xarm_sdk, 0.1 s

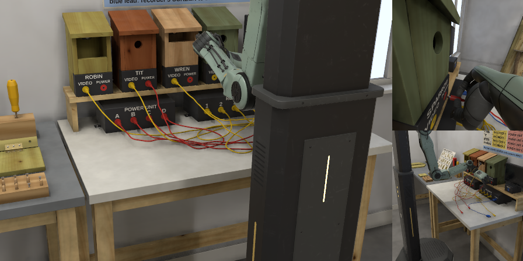R 617 -176 140, 49 -20 -85, -10 -98 17, 0, tips 22 41 129, 25 65 131, 8 54 75, -13 52 67. Base. Camera -967 624 630, 86 -35 -36, -38 -93 1
arm.set_servo_cartesian([617.4, -176.1, 140.0, 168.4, -30.3, 0.1])
arm.set_gripper_position(1)
arm.move_thumb(22.2, 40.5, 128.7)
arm.move_index(24.8, 65.3, 130.6)
arm.move_middle(8.4, 54.3, 75.2)
arm.move_ring(-13.3, 51.6, 67.2)
base.move(0.0, 0.0, 0.0)

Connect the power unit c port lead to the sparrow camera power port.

arm.set_servo_cartesian([620.4, -176.5, 140.9, 168.7, -29.8, 0.4])
arm.set_gripper_position(0)
arm.move_thumb(22.5, 45.1, 126.6)
arm.move_index(25.8, 60.4, 127.7)
arm.move_middle(8.3, 54.3, 75.1)
